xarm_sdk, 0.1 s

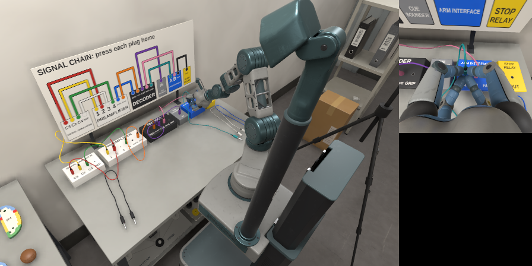R 626 -243 102, 74 -1 -67, -46 -73 -51, 8, tips 0 -18 155, 17 0 156, 0 9 152, -10 0 152. Base. Camera -173 575 965, 48 -54 -70, -71 -70 6
arm.set_servo_cartesian([626.1, -243.4, 102.2, -143.0, -32.9, -54.7])
arm.set_gripper_position(42)
arm.move_thumb(0.0, -17.9, 155.4)
arm.move_index(16.9, 0.0, 155.6)
arm.move_middle(0.0, 9.0, 151.8)
arm.move_ring(-9.7, 0.0, 152.0)
base.move(0.0, 0.0, 0.0)

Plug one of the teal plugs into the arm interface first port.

arm.set_servo_cartesian([625.8, -243.4, 98.7, -142.9, -33.0, -54.7])
arm.set_gripper_position(0)
arm.move_thumb(0.0, -9.4, 151.9)
arm.move_index(1.9, -1.0, 148.1)
arm.move_middle(0.0, 2.5, 148.3)
arm.move_ring(-3.2, 0.0, 148.5)
